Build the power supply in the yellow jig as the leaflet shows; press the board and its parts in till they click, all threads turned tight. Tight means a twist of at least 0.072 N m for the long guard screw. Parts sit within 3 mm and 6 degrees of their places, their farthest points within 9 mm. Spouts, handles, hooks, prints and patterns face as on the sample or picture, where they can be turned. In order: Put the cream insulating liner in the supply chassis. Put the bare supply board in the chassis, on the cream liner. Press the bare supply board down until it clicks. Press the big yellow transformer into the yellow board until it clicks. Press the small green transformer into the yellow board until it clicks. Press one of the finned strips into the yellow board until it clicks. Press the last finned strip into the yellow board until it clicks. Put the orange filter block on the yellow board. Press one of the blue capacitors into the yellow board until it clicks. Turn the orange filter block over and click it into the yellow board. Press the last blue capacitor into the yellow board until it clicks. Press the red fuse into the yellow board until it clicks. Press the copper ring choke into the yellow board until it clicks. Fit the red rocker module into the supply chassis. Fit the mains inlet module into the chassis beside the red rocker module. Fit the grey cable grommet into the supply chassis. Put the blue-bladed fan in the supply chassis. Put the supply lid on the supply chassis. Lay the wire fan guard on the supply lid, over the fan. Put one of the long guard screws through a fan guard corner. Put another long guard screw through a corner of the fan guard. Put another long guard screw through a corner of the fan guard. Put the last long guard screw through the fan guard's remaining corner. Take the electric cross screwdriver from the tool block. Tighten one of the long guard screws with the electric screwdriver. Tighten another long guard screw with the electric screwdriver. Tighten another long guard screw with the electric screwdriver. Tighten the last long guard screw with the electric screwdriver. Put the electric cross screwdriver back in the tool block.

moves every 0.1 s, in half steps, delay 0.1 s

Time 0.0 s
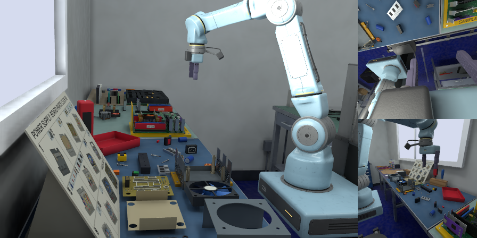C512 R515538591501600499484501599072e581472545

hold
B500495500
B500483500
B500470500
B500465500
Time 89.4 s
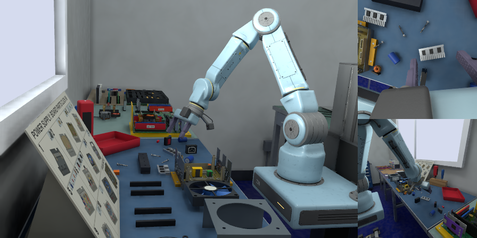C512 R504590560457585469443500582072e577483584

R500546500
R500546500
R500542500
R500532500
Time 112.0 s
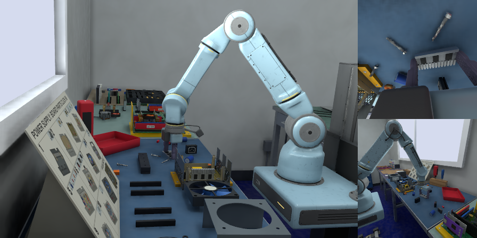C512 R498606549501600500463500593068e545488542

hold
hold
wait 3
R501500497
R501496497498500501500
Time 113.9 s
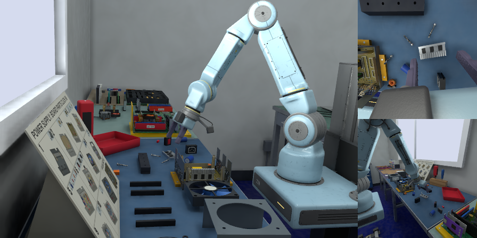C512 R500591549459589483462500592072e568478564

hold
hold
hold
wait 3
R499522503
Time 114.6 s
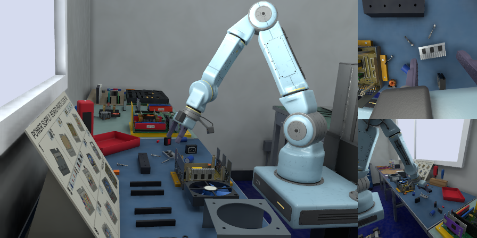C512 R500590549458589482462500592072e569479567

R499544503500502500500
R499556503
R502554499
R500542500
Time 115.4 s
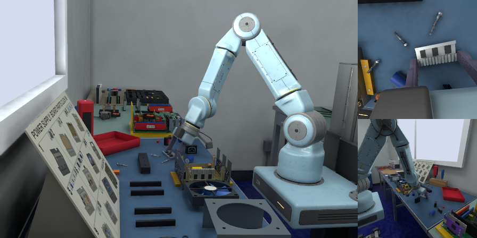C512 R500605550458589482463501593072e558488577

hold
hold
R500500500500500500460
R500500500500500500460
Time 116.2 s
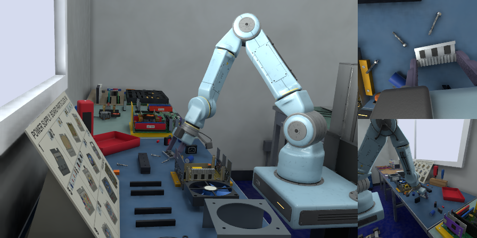C512 R500605550458589483463500593069e558488577

R500502500500500500500
hold
R500500500
hold
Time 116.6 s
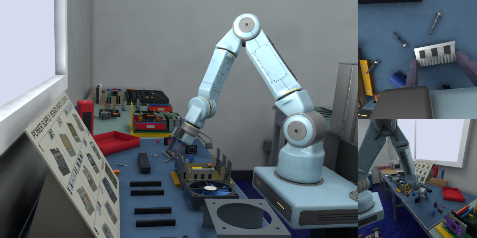C512 R500605550457589482463500593068e558489577

hold
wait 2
R500486500496504495500
R497472499490508489500
R495470498487510482500
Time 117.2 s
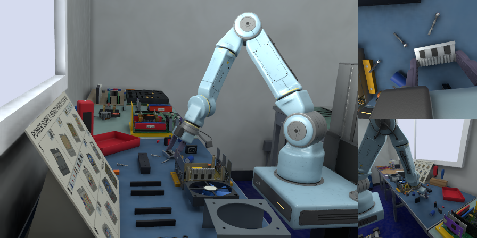C512 R500603550459589481465504593068e559488576

R494476496484514477500
R494478496483516475500
R494478496482516473500e492492466
R492478497482518471500
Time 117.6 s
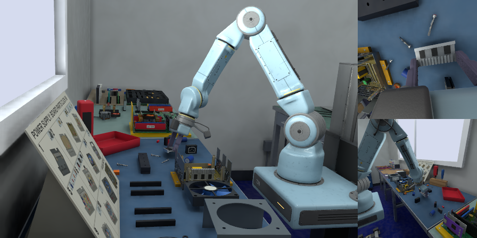C512 R499598549472592473477520595068e559483566

R493480499483518470500
R494484496483516470500
R494486496485516469500
R493488499485518469500
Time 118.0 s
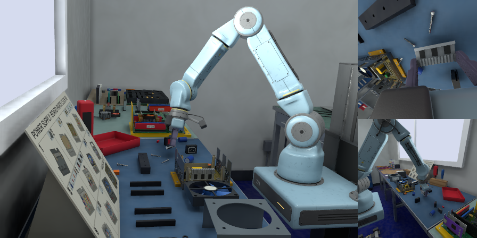C512 R497594548488592464496536593068e556483562

R492488497487518469500
R494490496487516469500
R494492496490516469500
R493494499489516468500
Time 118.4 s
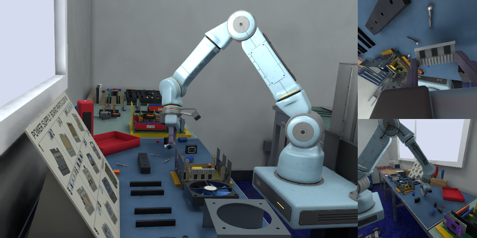C512 R496591548504589455517544588068e551487561

R492496497489516468500
R494498496491516467500
R494500496492516466500
R492502497492514466500
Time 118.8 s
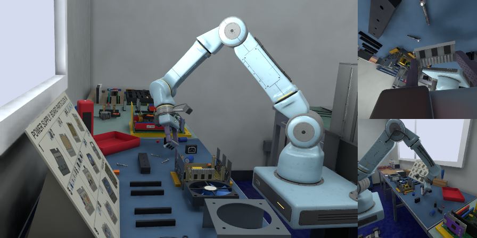C512 R494590547519582447539543581068e544492562

R493504499492514466500
R495506498494514465500
R494506496496514464500
R492510497497512466500
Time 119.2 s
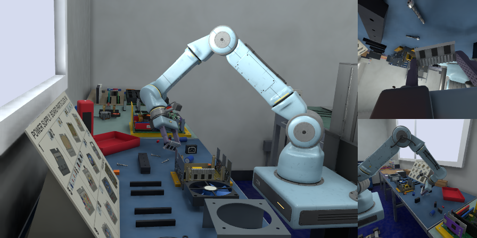C512 R493591547534572440558534574068e537500564

R493512499497510466500
R492514497496510464500
R492516497498510463500
R493516499498510463500
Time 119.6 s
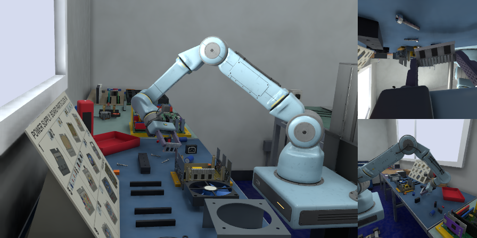C512 R491594546546560435571519568068e529509565

R493516499499510467500
R493512499500506473500
R495508498499504480500
R497504499499502489500
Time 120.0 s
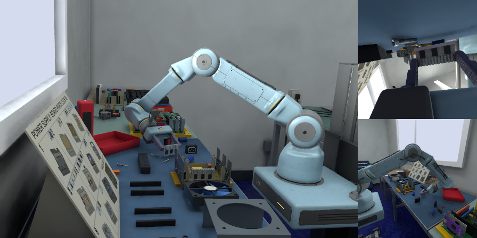C512 R489597546555548432577502564068e523519567

hold
hold
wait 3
R500506500
R500512500
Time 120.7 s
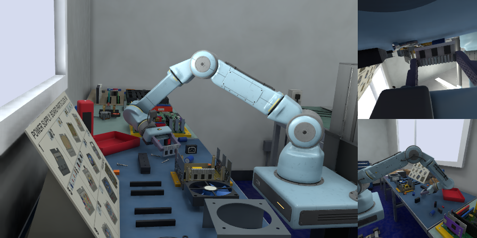C512 R489597546556546431578500563068e522521567

R500516500
R500514500500500500510
R500508500
hold
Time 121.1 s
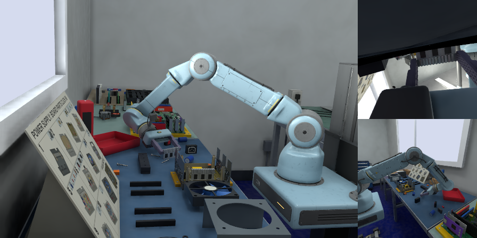C512 R489600546556546431578500563071e521523567

R497500499
hold
R499500498507500505500
R500500500512500512500
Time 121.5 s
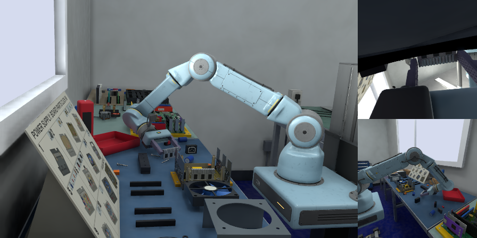C512 R489600546556547431578500563072e521523567

R499500498519500517500
R500500500526500521500
R500500500527500523500
R500500500527500524500
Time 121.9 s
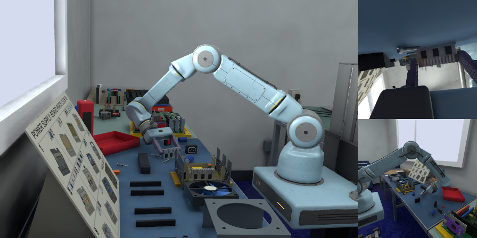C512 R489600546548564440578500563072e523516561

R500502500529500524500
R500500500529502524500
R500500500529502524500
R500500500527500524500
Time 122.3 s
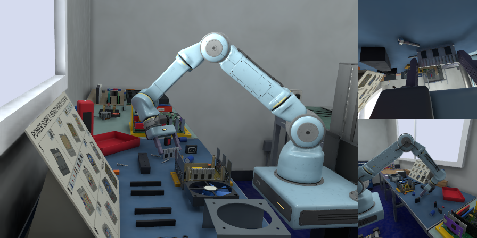C512 R489601546535583456578500563072e529505552

R500500500527500523500
R498500501529500524500
R500500500529500524500
R500500500528500522500
